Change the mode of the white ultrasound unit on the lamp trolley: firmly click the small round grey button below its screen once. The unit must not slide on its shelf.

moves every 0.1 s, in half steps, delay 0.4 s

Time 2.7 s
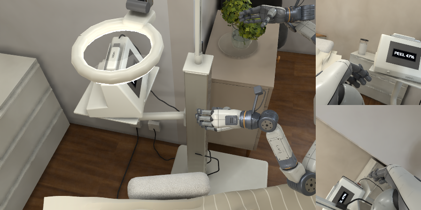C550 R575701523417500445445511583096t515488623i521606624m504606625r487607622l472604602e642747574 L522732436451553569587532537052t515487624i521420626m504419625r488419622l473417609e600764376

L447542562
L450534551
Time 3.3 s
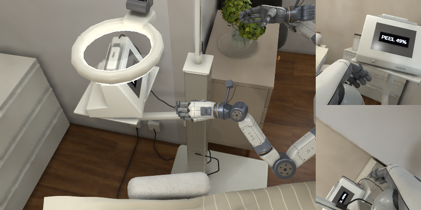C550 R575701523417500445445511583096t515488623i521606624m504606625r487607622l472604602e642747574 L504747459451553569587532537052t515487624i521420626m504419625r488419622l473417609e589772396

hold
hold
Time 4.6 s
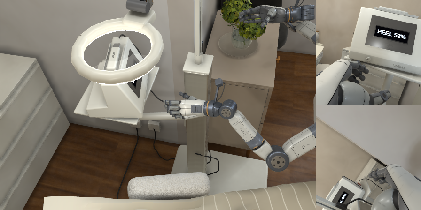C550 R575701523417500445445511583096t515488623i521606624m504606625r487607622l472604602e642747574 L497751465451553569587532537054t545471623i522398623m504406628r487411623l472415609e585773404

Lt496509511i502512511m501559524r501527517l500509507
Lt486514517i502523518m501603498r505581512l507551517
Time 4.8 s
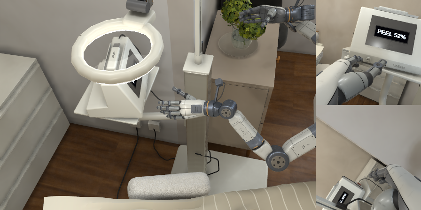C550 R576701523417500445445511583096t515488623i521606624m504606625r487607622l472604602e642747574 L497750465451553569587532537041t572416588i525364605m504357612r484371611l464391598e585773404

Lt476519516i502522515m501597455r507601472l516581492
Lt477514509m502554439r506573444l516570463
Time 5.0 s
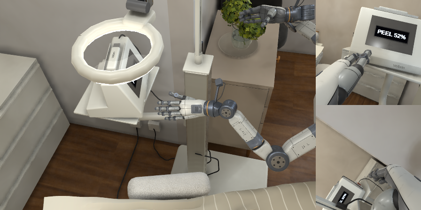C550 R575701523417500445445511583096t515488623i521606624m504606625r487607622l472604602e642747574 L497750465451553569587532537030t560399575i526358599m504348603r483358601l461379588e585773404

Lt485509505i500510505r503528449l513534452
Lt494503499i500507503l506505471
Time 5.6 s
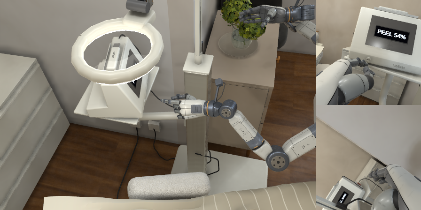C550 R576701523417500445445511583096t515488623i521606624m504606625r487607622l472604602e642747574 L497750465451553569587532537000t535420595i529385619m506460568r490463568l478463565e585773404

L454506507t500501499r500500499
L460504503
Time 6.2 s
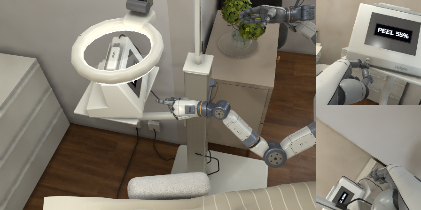C550 R575701523417500445445511583096t515488623i521606624m504606625r487607622l472604602e642747574 L489752465451553569587532537000t532422595i529390622m506460564r490463559l478463555e583770408

hold
hold
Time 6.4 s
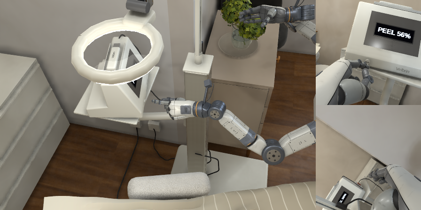C550 R575701523417500445445511583096t515488623i521606624m504606625r487607622l472604602e642747574 L486752466451553569587532537000t533422594i529390622m506460564r490463559l478463554e582769409

L498500500
L494500501
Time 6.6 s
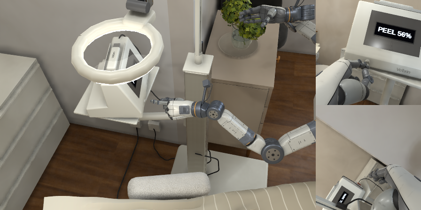C550 R576701523417500445445511583096t515488623i521606624m504606625r487607622l472604602e642747574 L485752466451553569587532537000t533422594i529390622m506460564r490463559l478463554e581768410

L492500502
L492502500
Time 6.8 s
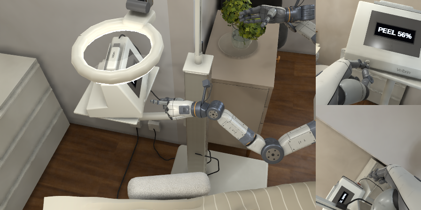C550 R576701523417500445445511583096t515488623i521606624m504606625r487607622l472604602e642747574 L485752465451553569587532537000t533422594i529390622m506460564r490463559l478463554e581768410

L492500500
L492500500
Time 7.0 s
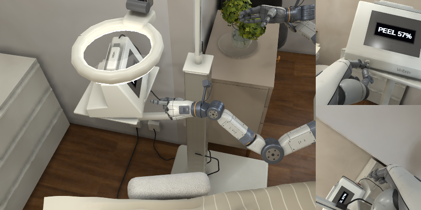C550 R576701523417500445445511583096t515488623i521606624m504606625r487607622l472604602e642747574 L485752465451553569587532537000t533422594i529390622m506460564r490463559l478463554e581768410

L490500500
L490500500
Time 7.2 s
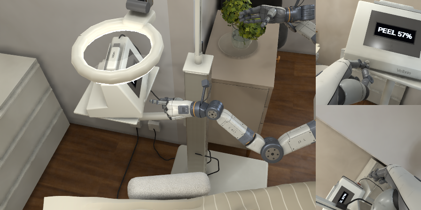C550 R575701523417500445445511583096t515488623i521606624m504606625r487607622l472604602e642747574 L484752466451553569587532537000t533422594i529390622m506460564r490463559l478463554e581768411

L492500500
L494500501
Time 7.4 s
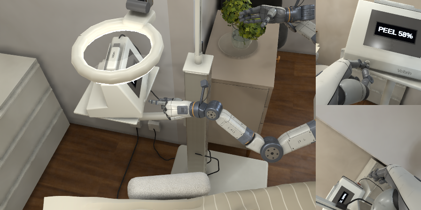C550 R575701523417500445445511583096t515488623i521606624m504606625r487607622l472604602e642747574 L483752466451553569587532537000t533422594i529390622m506460564r490463559l478463554e580767411

L494500501
L494500501
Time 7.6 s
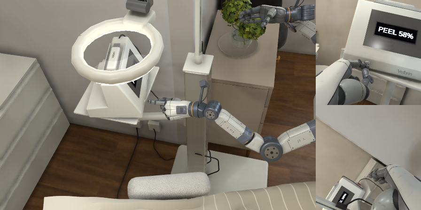C550 R576701523417500445445511583096t515488623i521606624m504606625r487607622l472604602e642747574 L482752466451553569587532537000t533422594i529390622m506460564r490463559l478463554e580766412

L496500501
L496500499
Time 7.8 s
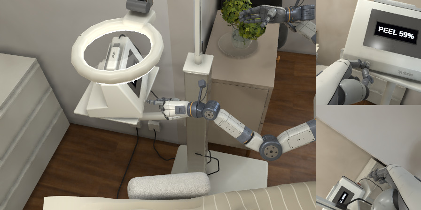C550 R575701523417500445445511583096t515488623i521606624m504606625r487607622l472604602e642747574 L481752466451553569587532537000t533422594i529390622m506460564r490463559l478463554e580766412

L494500499
L494502501i500499499
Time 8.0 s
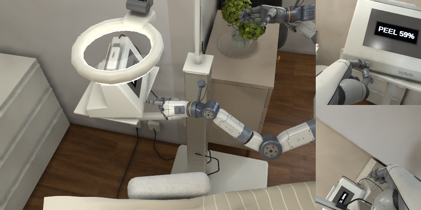C550 R576701523417500445445511583096t515488623i521606624m504606625r487607622l472604602e642747574 L480752466451553569587532537000t533422594i529390622m506460564r490463559l478463554e579765413

L494502501i500498499
L500502500
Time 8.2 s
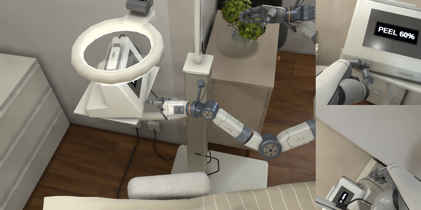C550 R576701523417500445445511583096t515488623i521606624m504606625r487607622l472604602e642747574 L480752466451553569587532537000t533422594i529391622m506460564r490463559l478463554e579765413

hold
Li501496499
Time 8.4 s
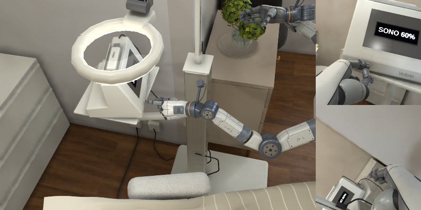C550 R576701523417500445445511583096t515488623i521606624m504606625r487607622l472604602e642747574 L479752466450553569587532538000t533422594i529392622m506460564r490463559l478463554e579765413

hold
hold
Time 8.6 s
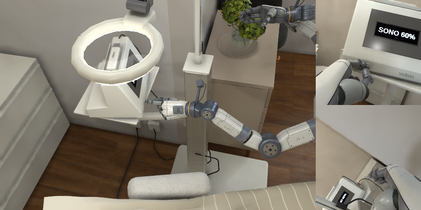C550 R576701523417500445445511583096t515488623i521606624m504606625r487607622l472604602e642747574 L479752466450553569587533538000t533422594i528392622m506460564r490463559l478463554e579765414

Li500496498
L504500499
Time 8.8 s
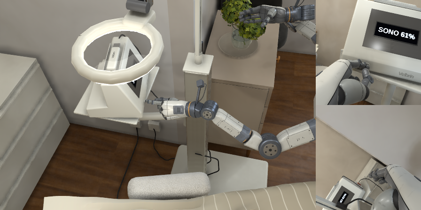C550 R576701523417500445445511583096t515488623i521606624m504606625r487607622l472604602e642747574 L479752466450553569587533538000t533422594i529392622m506460564r490463559l478463554e579765413

L518500498
L528500497
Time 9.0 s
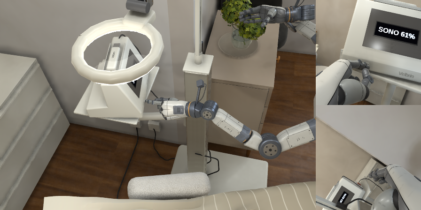C550 R576701523417500445445511583096t515488623i521606624m504606625r487607622l472604602e642747574 L479752466450553569587532538000t533422594i529391622m506460564r490463559l478463554e579765413

L531500499i500501500
L524500498i500502501
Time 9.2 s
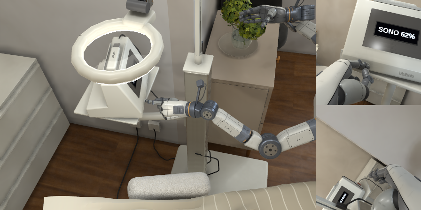C550 R576701523417500445445511583096t515488623i521606624m504606625r487607622l472604602e642747574 L479752466451553569587532537000t533422594i529391622m506460564r490463559l478463554e579765413

L512500497i500502501
hold
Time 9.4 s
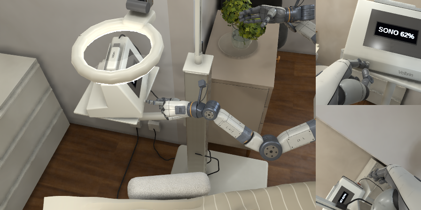C550 R575701523417500445445511583096t515488623i521606624m504606625r487607622l472604602e642747574 L482752466450553569587532538000t533422594i529388620m506460564r490463559l478463554e580766412

hold
L522498497
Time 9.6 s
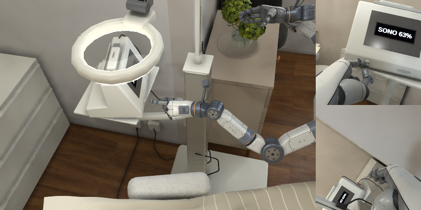C550 R576701523417500445445511583096t515488623i521606624m504606625r487607622l472604602e642747574 L485752465450553569587532538000t533422594i529389620m506460564r490463559l478463554e581768411

L546496493
L567492486
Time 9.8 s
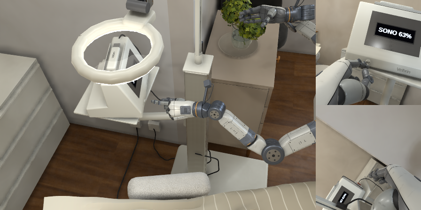C550 R576701523417500445445511583096t515488623i521606624m504606625r487607622l472604602e642747574 L486752465450553569587532538000t533422594i529390621m506460564r490463559l478463554e582769410

L580486481
L582482474
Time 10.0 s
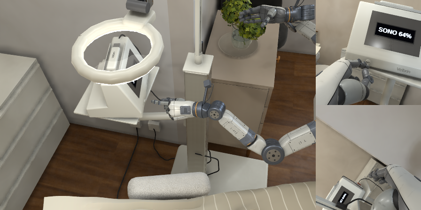C550 R575701523417500445445511583096t515488623i521606624m504606625r487607622l472604602e642747574 L486752465451553569587532538000t533422594i529390621m506460564r490463559l478463554e582769410

L574480472e527504448
L554482477
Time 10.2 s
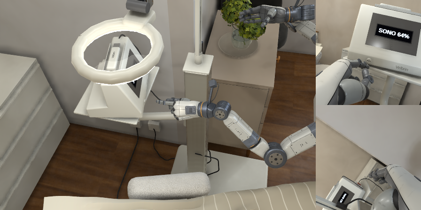C550 R576701523417500445445511583096t515488623i521606624m504606625r487607622l472604602e642747574 L493751464450553569587532538000t533422594i529390621m506460564r490463559l478463554e584771407

L535486483
L519492491
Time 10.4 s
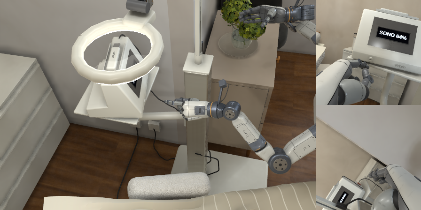C550 R575701523417500445445511583096t515488623i521606624m504606625r487607622l472604602e642747574 L500750462450553569587532538000t533422594i529390621m506460564r490463559l478463554e587774403

hold
hold
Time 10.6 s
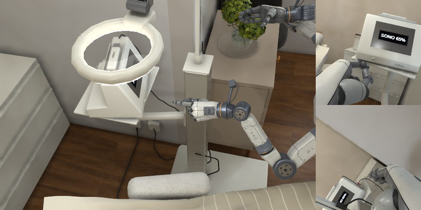C550 R576701523417500445445511583096t515488623i521606624m504606625r487607622l472604602e642747574 L509748459450553569587533538000t533422594i529390621m506460564r490463559l478463554e590775397

hold
hold
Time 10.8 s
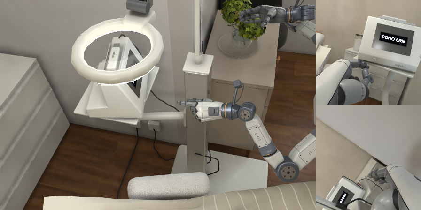C550 R576701523417500445445511583096t515488623i521606624m504606625r487607622l472604602e642747574 L512746457450553569587532538000t533422594i529390621m506460564r490463559l478463554e592775394

hold
hold
hold
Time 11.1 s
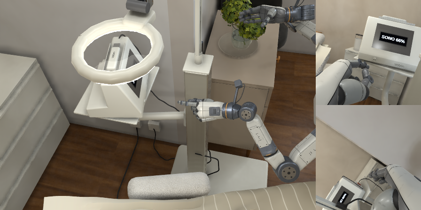C550 R575701523417500445445511583096t515488623i521606624m504606625r487607622l472604602e642747574 L513746457451553569587532537000t533422594i529390621m506460564r490463559l478463554e592775394

hold
hold
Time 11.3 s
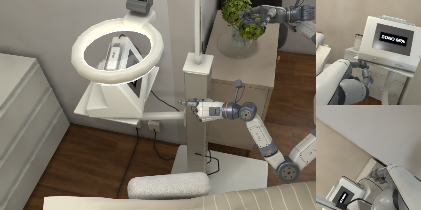C550 R576701523417500445445511583096t515488623i521606624m504606625r487607622l472604602e642747574 L513746457451553569587532537000t533422594i529390621m506460564r490463559l478463554e592775394

hold
hold
hold
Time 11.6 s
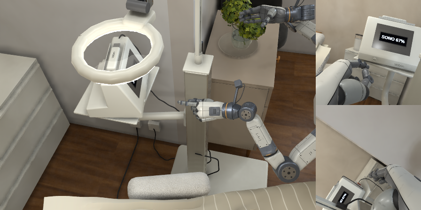C550 R576701523417500445445511583096t515488623i521606624m504606625r487607622l472604602e642747574 L513746457451553569587532537000t533422594i529390621m506460564r490463559l478463554e592775394

hold
hold
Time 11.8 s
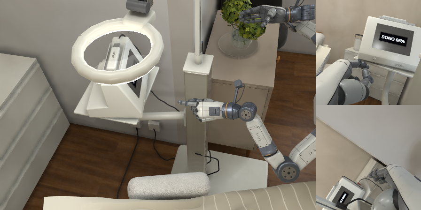C550 R576701523417500445445511583096t515488623i521606624m504606625r487607622l472604602e642747574 L513746457451553569587532537000t533422594i529390621m506460564r490463559l478463554e592775394

hold
hold
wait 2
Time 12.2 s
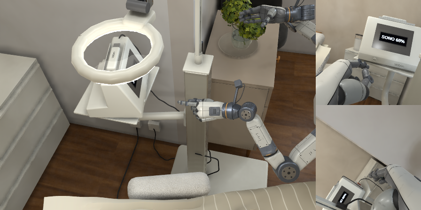C550 R576701523417500445445511583096t515488623i521606624m504606625r487607622l472604602e642747574 L513746457451553569587532537000t533422594i529390621m506460564r490463559l478463554e592775394

done
